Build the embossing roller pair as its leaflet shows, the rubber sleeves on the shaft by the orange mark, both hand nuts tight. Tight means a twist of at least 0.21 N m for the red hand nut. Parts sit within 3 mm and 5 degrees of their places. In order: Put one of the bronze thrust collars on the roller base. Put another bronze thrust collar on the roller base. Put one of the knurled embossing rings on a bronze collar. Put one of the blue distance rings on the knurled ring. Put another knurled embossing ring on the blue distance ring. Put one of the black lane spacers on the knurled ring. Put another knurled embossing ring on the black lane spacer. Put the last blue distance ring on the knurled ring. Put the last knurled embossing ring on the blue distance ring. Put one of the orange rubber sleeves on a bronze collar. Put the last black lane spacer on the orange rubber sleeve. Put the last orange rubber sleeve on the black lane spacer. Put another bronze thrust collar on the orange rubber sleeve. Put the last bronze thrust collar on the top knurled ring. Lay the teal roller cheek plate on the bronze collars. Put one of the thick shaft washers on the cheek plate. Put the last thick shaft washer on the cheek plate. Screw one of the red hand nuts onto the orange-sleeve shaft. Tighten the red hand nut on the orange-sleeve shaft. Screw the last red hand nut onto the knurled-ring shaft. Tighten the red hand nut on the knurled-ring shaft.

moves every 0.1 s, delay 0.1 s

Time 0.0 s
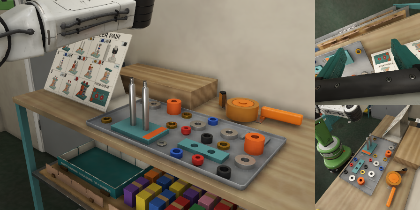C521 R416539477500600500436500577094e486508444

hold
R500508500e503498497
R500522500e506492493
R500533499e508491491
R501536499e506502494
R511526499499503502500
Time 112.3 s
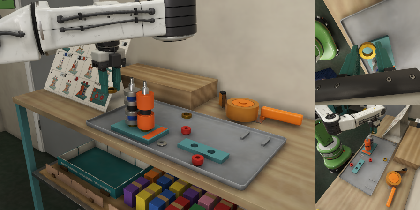C521 R466570479500600500577500564034e509508409

R531455479
R536462475
R541477471
R542491470
R535503476
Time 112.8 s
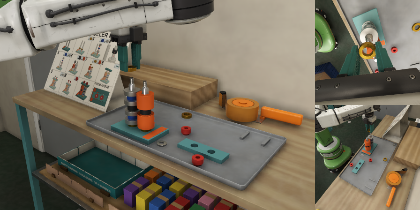C521 R485554465500600500577500564034e513500388

R524509484
R512508492
R504503497
hold
hold
R499507500
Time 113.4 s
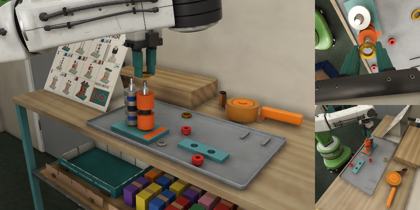C521 R492557461500600500577500564034e514502381

R499514501
R499518501
R500517501e502514499
R500517500
R500516500
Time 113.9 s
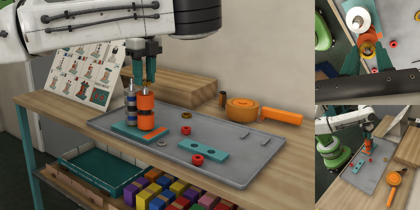C521 R492565461500600500577500564034e514508382

R499513500
R500509500500500500515
R500504500500500500509
hold
hold
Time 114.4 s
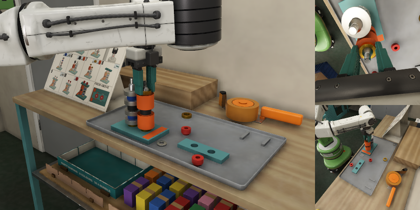C521 R492570461500600500577500564034e515510382

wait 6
R500500499
hold
hold
hold
R500487500
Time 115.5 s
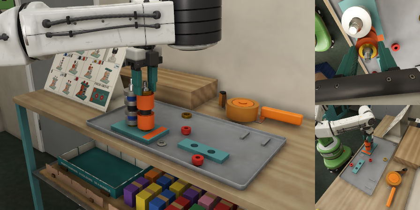C521 R492570461500600500577500564043e515510382

R501475501500501500500
R507471507501506500500
R515477514500512500500
R526493525500519500500
R534509533500525500500
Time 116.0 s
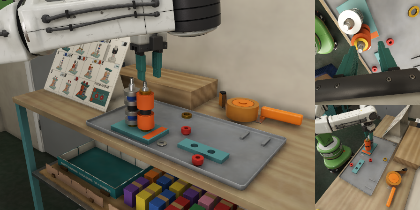C521 R498559467500600500586500550043e514504386

R537522535500529500500
R536529534500531500504
R535534533500532499500
R534537531500532499500
R531540529501530499500
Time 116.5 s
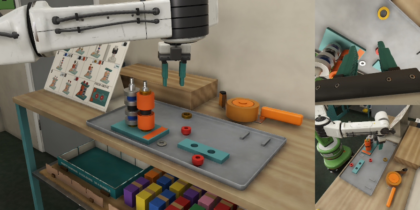C521 R517574484499600499600501497044e511512402

R528541526501527499500
R520536520500520499500
R513527512500512499500
R507515505500506499500
hold
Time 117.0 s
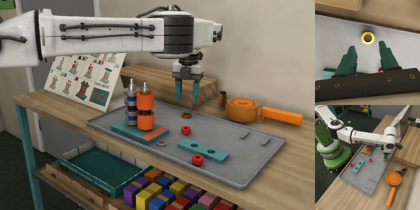C521 R527590493499600499594501466047e507521413

R500500501501500499500
hold
hold
R499511500
R499523500
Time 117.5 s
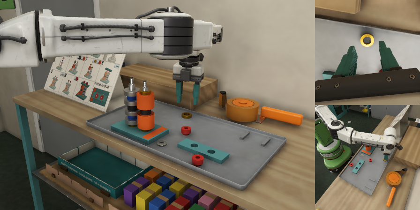C521 R527592493500600500594500466047e507522414

R500527500
R500523500
R500517500
R500512500
hold
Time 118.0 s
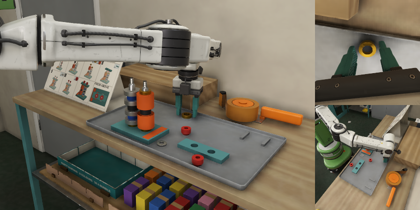C521 R527603493500600500594500466047e506528415

hold
hold
R500500500500500500477
hold
hold
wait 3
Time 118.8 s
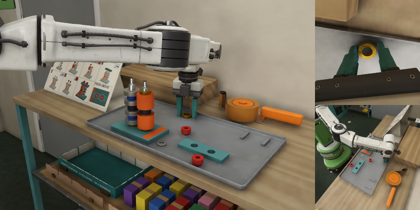C521 R527603493500600500594500466037e506529415

hold
hold
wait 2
R499488499500499500500
R496475497500496500500
R488462493500488500500
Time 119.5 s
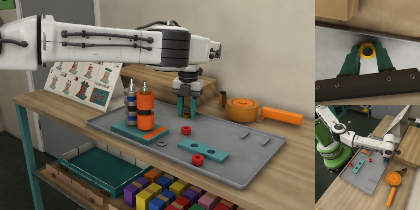C521 R526600493500600500594500467034e507526414

R478456489500480500500
R472452484500473500500
R468453482499469501500
R465455481499467501500
R463457480499466500500e505480480
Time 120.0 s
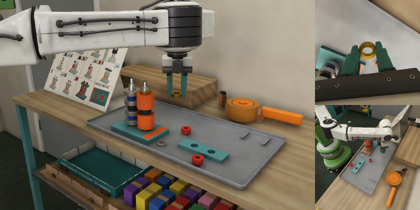C521 R513577486500600500599500510034e511512403

R461459478500465501500e504482481
R459463477500466501500
R456469476499469500500
R455476476499472500500
R462487479499479501500
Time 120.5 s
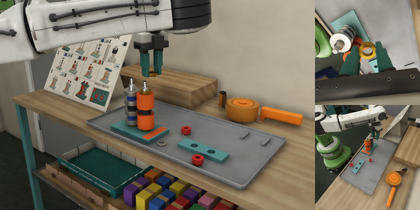C521 R492558475501600500577499564034e512502394

R472496484500487501500
R484501492500494501500
R494500497
hold
hold
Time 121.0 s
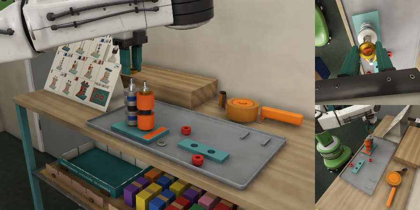C521 R482557469500600500565500576034e512502393

hold
R499507501
R499515501
R499518500
R500518500
